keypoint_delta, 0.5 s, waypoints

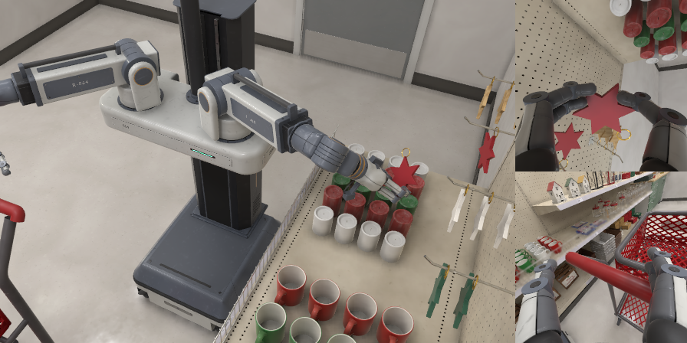R -693 830 793, 25 29 -92, -97 13 -22, 126, tips 0 -75 146, 12 74 147, -12 74 147. L 346 857 787, 77 62 17, -32 13 94, 32, tips 0 29 131, 12 -14 129, -12 -26 133. Camera 1198, 0 71 70, 100 0 0

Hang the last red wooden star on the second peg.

R500500500 L504461509524469492499495520t500488495i500504498m500514494
